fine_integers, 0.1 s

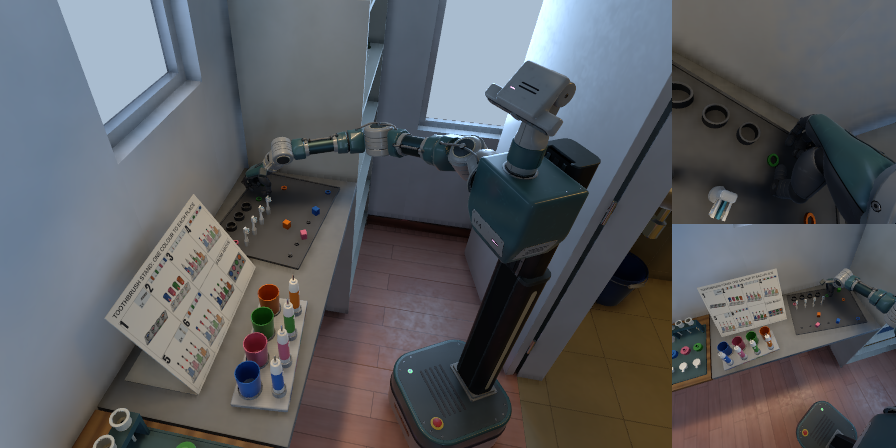R 583 -618 35, -1 0 -100, 74 -67 -1, 18, tips 16 24 107, 17 70 107, 6 43 74, -10 40 66, -21 39 60. Base. Camera 749 643 1002, -26 -70 -66, -94 33 2
58343,-61787,3509,-28626,-12788,65,1761,1643,2424,10666,1697,7024,10735,602,4347,7431,-1008,4037,6632,-2134,3921,5955,0,0,0

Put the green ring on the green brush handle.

58343,-61758,3247,-28651,-12725,70,1747,1648,2417,10667,1697,7036,10741,613,4387,7440,-1013,3997,6625,-2093,3927,5914,-1,26,-4
